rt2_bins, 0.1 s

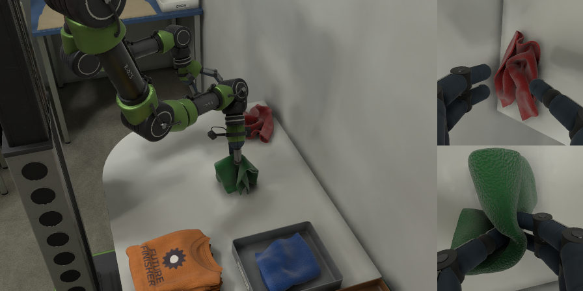R 461 -44 120, 6 4 -100, 20 98 5, 2, tips 0 -8 142, 12 11 145, -12 12 145. L 480 250 192, 69 -36 -62, -66 2 -75, 39, tips 0 28 146, 12 -27 147, -12 -28 147. Base. Camera 61 -1103 1152, 23 72 -65, 95 -30 0

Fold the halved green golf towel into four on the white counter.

0 131 127 132 127 126 121 255 128 128 128 128 128 128 128 128 128 126 122 125 121 128 129 176 128 128 128 128 128 128 128 128 128 128 128 128
